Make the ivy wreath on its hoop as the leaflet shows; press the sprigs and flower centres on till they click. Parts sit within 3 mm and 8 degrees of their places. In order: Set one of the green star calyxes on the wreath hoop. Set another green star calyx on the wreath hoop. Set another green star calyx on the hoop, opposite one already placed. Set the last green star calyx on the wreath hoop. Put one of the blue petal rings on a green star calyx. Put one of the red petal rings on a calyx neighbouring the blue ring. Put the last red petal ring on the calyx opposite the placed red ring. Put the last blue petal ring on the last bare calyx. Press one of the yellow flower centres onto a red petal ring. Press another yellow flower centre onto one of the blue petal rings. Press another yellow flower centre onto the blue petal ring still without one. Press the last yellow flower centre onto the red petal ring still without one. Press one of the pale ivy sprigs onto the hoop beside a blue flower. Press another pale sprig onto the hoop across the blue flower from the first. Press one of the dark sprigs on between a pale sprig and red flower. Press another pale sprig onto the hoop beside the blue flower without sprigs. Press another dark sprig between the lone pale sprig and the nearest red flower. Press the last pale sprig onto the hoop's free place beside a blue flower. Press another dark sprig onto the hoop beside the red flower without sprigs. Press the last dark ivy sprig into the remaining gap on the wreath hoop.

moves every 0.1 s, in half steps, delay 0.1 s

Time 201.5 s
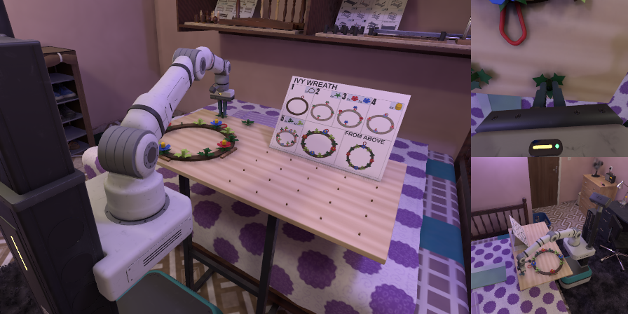C528 R485621584504600508407500538012e461545491

R499458499
R494440494500498500500
R486436489500494500500
R473448479500490500500
R461464466500488500500
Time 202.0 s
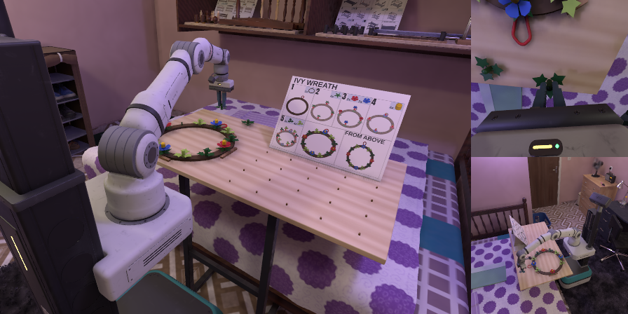C528 R483607583503600508406500535012e459539488

R447482454500488500500
R437496447500488500500
R430502443499488501500
R427502440499488501500
R426502439500488500500
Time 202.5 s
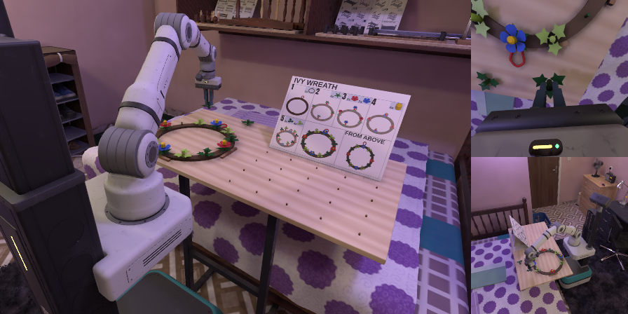C528 R467604569502600509403500524012e452520478

R427502440500488500500
R430502443499488501500
R431502444499488501500
R437506450500488500500
R448510459500488500500
